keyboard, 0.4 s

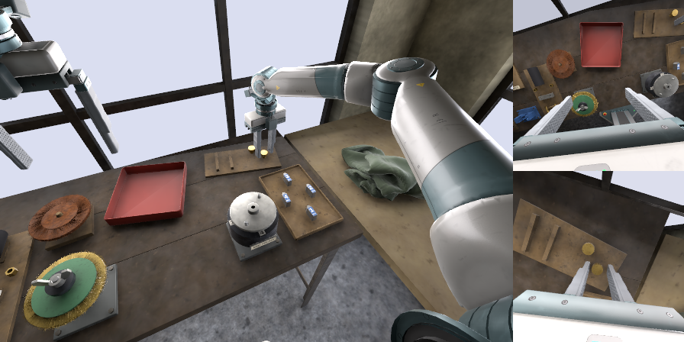R 29 553 639, 0 100 0, 86 0 50, 42. L -325 265 304, 0 100 0, 96 0 29, 128. Base. Camera 1388, 0 72 70, 100 0 0

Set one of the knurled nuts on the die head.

R> d1 x42
